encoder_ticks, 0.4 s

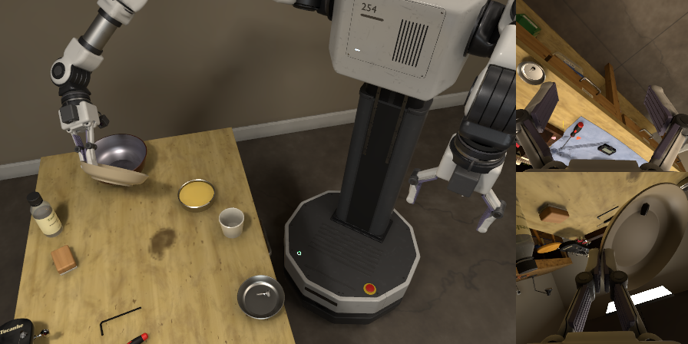R joints 112 41 59 53 -59 -99, 693 -478 162, 54 64 -54, -57 76 32, 2. L joints 149 0 95 0 -54 0, 564 246 318, 0 0 -100, 0 100 0, 96. Torso joints 777. Camera 1070 217 850, -58 -37 -73, -53 85 -1
3321,2512,2722,2648,1375,922,2,3748,2048,3133,2048,1435,2048,96,777

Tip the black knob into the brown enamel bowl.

3201,2585,2516,2689,1229,924,0,3747,2049,3133,2046,1435,2048,96,777
